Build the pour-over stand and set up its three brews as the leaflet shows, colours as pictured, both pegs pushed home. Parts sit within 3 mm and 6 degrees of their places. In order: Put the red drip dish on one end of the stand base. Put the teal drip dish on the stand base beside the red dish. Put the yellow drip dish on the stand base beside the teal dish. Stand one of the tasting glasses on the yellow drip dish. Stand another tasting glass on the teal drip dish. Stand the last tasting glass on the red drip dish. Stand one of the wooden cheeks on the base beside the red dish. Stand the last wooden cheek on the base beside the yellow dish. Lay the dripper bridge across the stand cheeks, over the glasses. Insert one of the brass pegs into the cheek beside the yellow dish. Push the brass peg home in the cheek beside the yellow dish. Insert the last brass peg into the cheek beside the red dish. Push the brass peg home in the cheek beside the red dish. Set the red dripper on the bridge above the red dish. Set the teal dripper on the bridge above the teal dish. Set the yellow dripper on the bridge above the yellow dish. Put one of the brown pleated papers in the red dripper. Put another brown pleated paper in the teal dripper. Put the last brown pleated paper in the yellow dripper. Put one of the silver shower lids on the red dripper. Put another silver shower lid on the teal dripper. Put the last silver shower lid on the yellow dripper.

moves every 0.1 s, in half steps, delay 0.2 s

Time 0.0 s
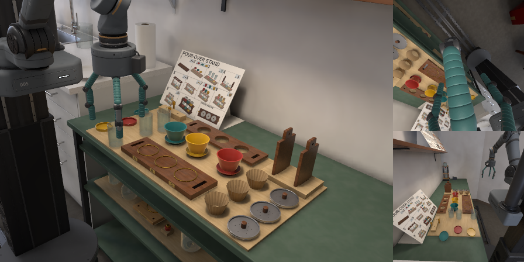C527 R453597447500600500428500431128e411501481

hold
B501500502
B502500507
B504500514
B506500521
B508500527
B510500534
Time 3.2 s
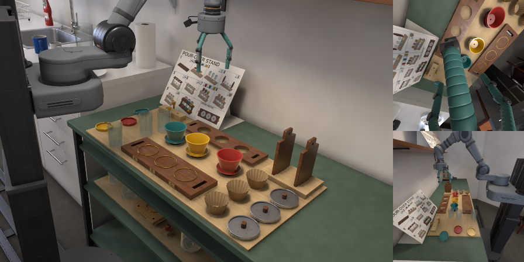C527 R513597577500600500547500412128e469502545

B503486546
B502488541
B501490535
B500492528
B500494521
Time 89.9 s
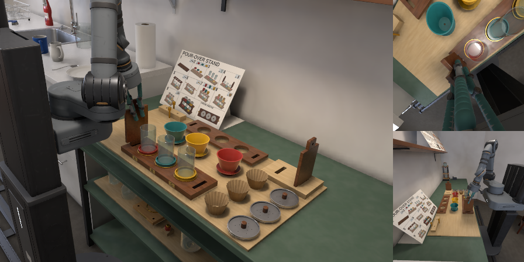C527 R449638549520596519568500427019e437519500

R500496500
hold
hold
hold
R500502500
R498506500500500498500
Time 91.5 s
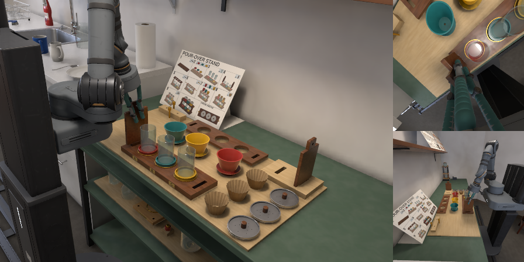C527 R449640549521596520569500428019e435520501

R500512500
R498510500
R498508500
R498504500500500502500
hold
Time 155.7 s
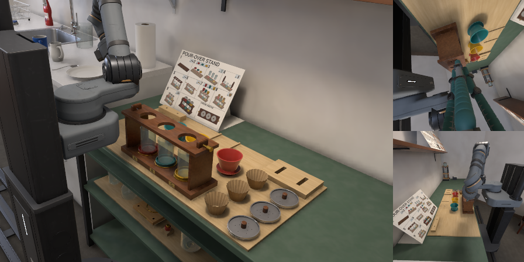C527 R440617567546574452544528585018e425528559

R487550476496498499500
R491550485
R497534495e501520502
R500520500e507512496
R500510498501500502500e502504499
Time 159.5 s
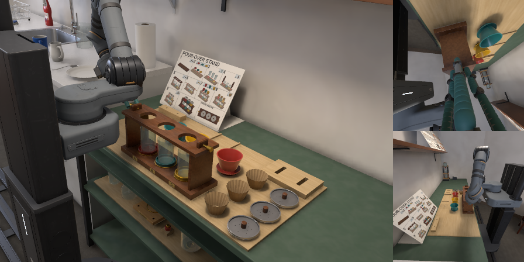C527 R441630557548572449539535585031e423533560

R498486501
R509494490
R514498485
R516500485
R514500487
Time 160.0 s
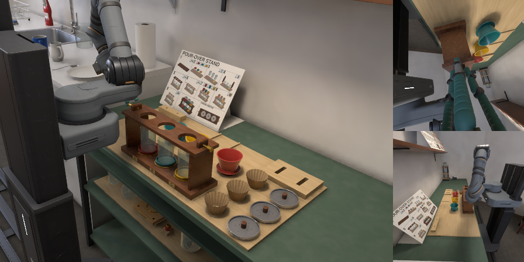C527 R440626558547572449539535585031e424532558

R511500488
hold
R500500500
R497500503
R494500507
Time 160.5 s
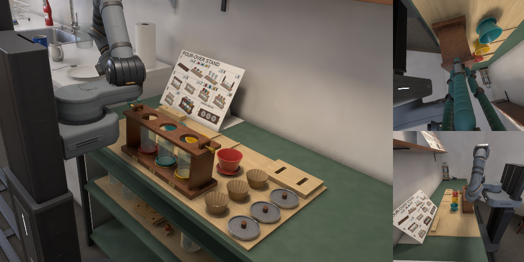C527 R443626555547572449539534585031e426531556

R489500512
R486500513
R489500510
R494502507
hold
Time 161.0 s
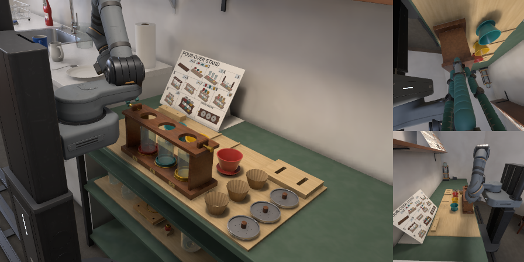C527 R440626557547572449539535585031e424531558

hold
hold
R497464505
R496434507500502500540
R513440497504508499540
R537464482509518498540
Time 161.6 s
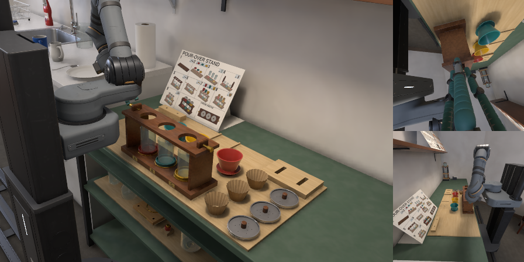C527 R440624558547572449539535585031e424530558

R559486471513528499540
R568500467517532498540
R570504466517534498540
R570504466517534498540
R572506466517534496538
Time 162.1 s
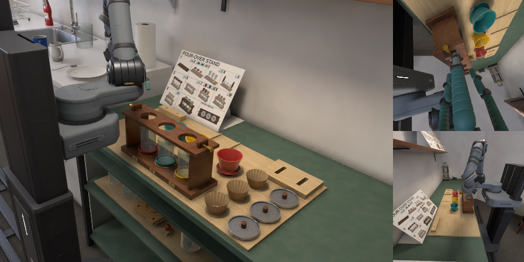C527 R450615554538577449554526580065e436523547

R572506466519532496500
R572506468519532498500
R572506468519534498500
R572506466517534496500
R572504466517534496500
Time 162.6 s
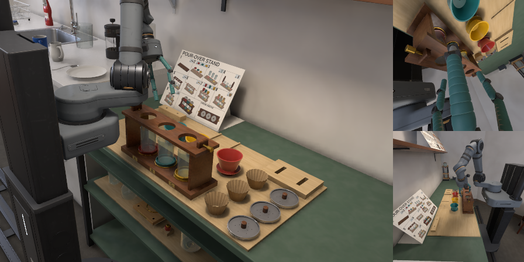C527 R470617545523585453577513562110e452520533

R572504468519532496500
R571506470519532496500
R572506468517532498500
R574506469517534498500
R574506469519534496500
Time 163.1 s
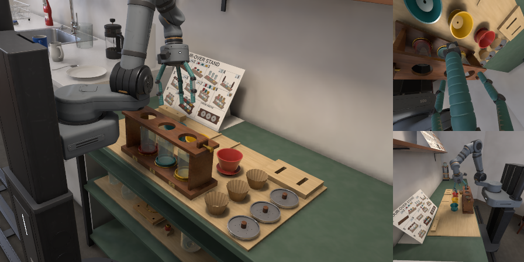C527 R489619536511592463593503536112e463519519

R572504468519532496500
R572504468519532496500e534508455
R572506468517532496500e535510457
R567506469517534496500
R562506474519534496500
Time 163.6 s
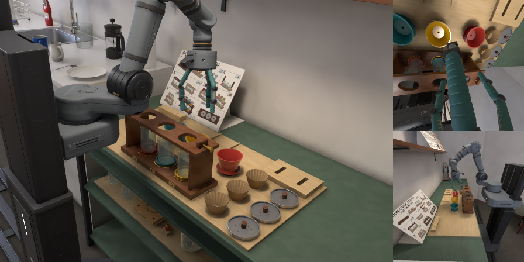C527 R509620528502597477600499505112e472520508

R550510479519534496500
R541512483519532496500
R541520483515528496500
R544532482513522497500
R546558480509512498500
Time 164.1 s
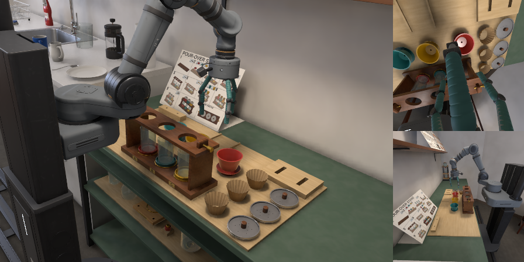C527 R523622522499600491597499476112e481522499

R545582478502504499500
R530590487
R514584495
R502560499500500498500
R498536500
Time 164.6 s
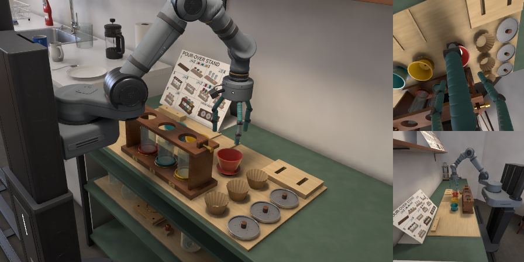C527 R535639517499600499593500462112e493530499

R498518500
R498510501
R500506502
hold
hold
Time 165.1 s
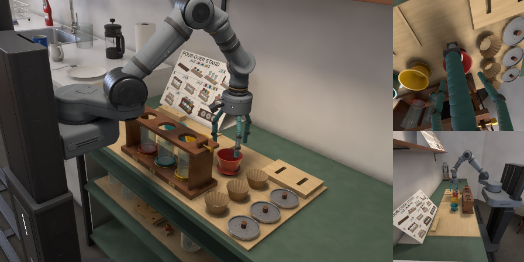C527 R536649517500600499593500462112e498534500

R500500500
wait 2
R497528497
R493554496501498502471
R495560497
R498548500
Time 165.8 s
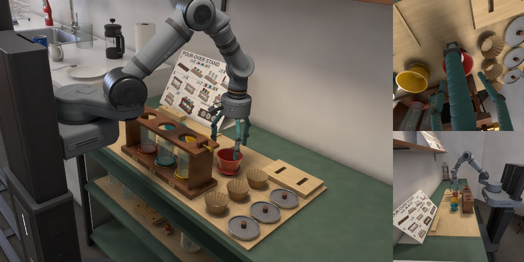C527 R535653517500600499593500463112e499536501

R498528500
hold
hold
R500470500
R500436500
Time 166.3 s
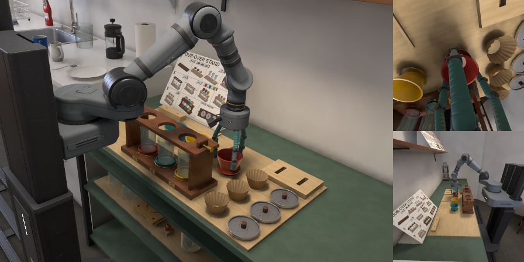C527 R535662517499600500593501463091e503541502

R502408500
R498398500
R496394501
R489396503
R473402508
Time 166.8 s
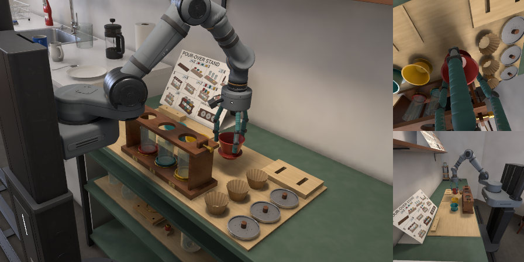C527 R534642517499600500593501463091e495532499

R455410514
R436426519
R420442524
R409458527e430476483
R403470528
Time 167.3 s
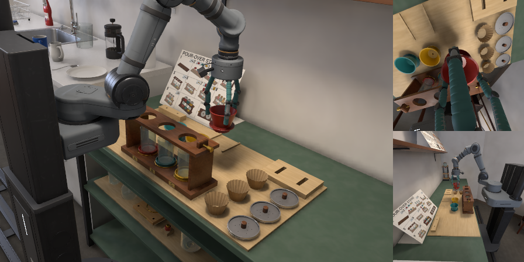C527 R523619520500600500593500463091e478520495

R399478527
R400480529
R400480531
R400480529
R398480529
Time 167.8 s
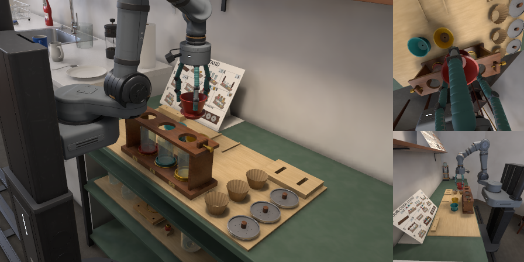C527 R497611527500600500593500463091e460515490

R398480529e478500470
R400480529e497500470
R403484528e505500481
R418498523e508498494
R438514518
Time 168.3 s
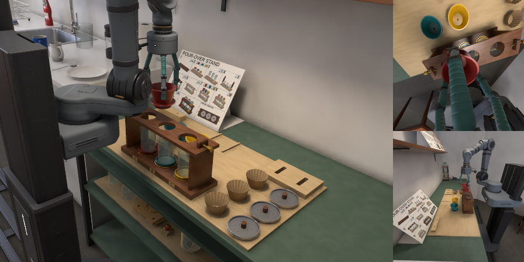C527 R471606534501600499593499463091e452514482

R465522510
R487524503
R498518501
R500510500
R500504500
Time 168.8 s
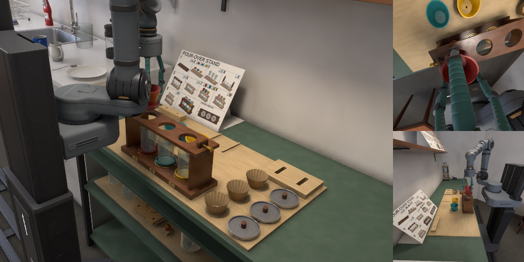C527 R459611537499600499593501463091e453514483

hold
R500500500
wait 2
R500522498
R500542498
R500544498
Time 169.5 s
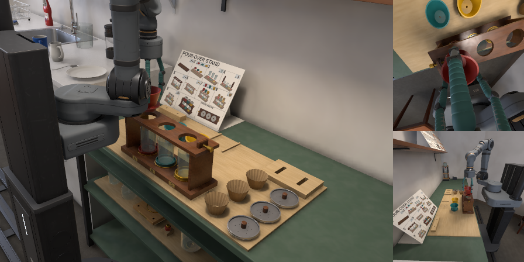C527 R460612537499600500593501463091e453514484

R498534500
R499522498
R500514498
R500506500
hold
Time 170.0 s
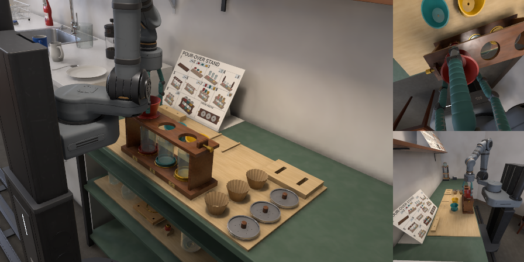C527 R460621536499600499593501463091e454514489

hold
hold
R500500500500500500514
hold
hold
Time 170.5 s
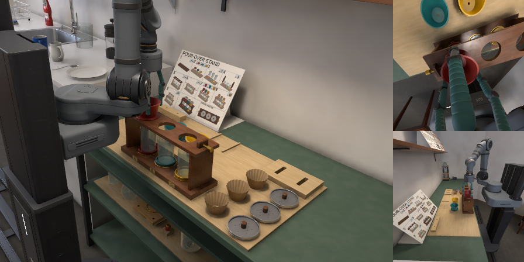C527 R460623536499600500593501463091e454514490

hold
hold
hold
R500466500
R505434505500500500507
R522432526
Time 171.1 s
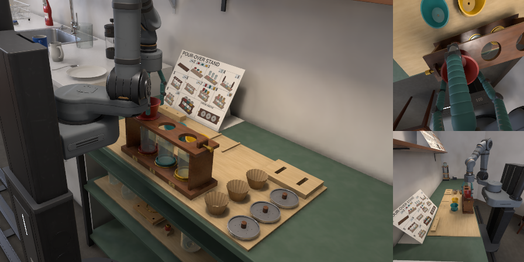C527 R460623536499600500593501463105e454514490

R541450551
R556482573
R564512584
R566532584e538522598
R565544580
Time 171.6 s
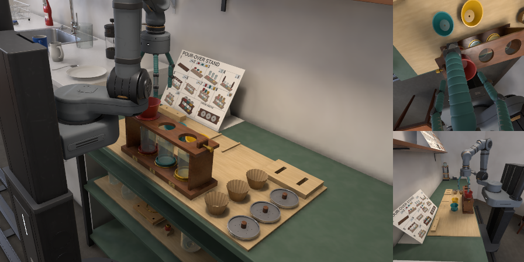C527 R467609546498600500593501463112e455514493

R556562567
R542580556
R526598535
R514602518
R505598505
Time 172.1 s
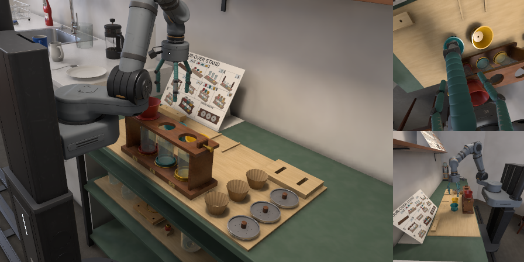C527 R482623565498600498593501463112e465522518

R500584502
R500560500
R500536498
R500520500
R500512500
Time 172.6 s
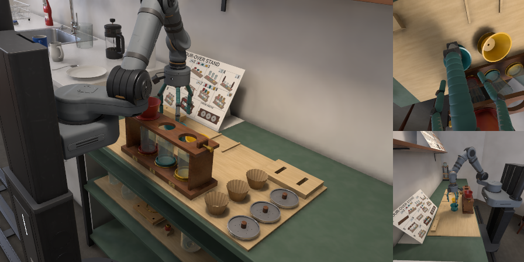C527 R483645568499600499593501463112e470531530

hold
R500502500
hold
hold
R500528502
R500556502500500500471
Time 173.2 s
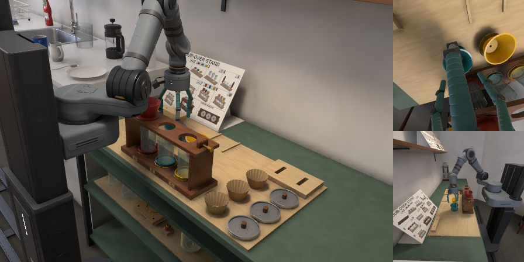C527 R484650568499600500593501463112e470532531

R500562502
R500548500e507534514
R500526498e504520507
R500508498e502506500
hold
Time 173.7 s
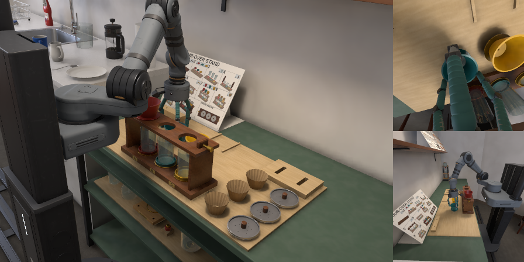C527 R484661568499600499593501463098e472540536

hold
hold
R500470500
R500434500
R500408500
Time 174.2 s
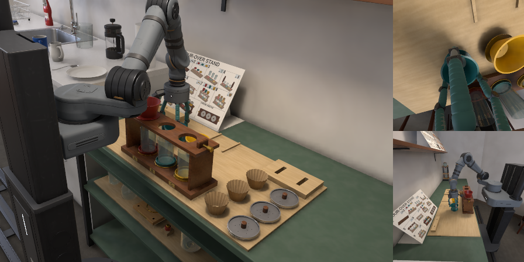C527 R484662568499600500593501463090e473540536

R500398500
R501394502
R501394502
R500392500
R500392500
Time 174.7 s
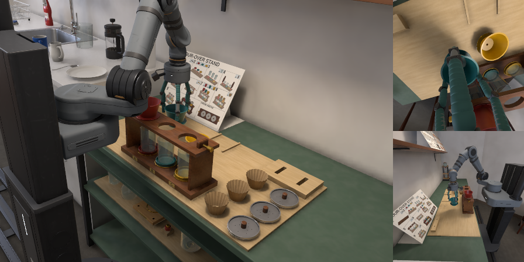C527 R484639568499600500593501463090e469528526

R500396500
R499396496
R498398481
R495406462
R493428436498494500500
